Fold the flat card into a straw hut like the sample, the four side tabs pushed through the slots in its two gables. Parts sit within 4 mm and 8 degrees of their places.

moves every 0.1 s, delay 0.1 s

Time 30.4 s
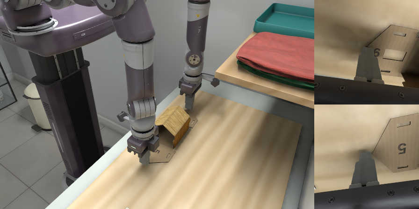C538 R494654375501600502551498586000e485527380 L534654445499600499450499414000e527527452

R497492499 L501492504
R495498495 L503497510
R494514493 L504513511
R494528493 L504527510
R495522496 L502522507
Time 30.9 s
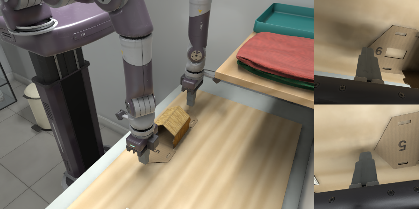C538 R493656373501600502551498586000e483531377 L536655447498600499450498414000e529531455

L500508503
hold
R499499501
hold
R501500503 L499497501
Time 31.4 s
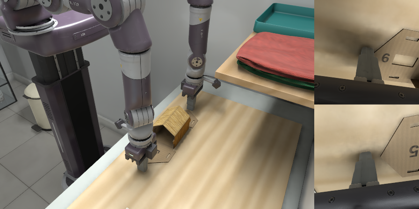C538 R493660372501600502551498586000e483533377 L537659448499600499450498414000e529533456

R502500504 L499494500
R501499504 L497495495497500502500
R500499504 L493496491493500504500
L491497490491500505500
R499501503 L491498489489500506500
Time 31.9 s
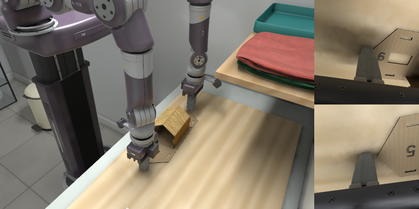C538 R494660373501600502551498586000e484533378 L535658445495600493450491414000e525532460

R500502504 L492501489488500507500
R501502504 L495504492490500505500
R501502505 L498507497495500503500
R502502507 L499506500e497510505
R504502509 Le496507504
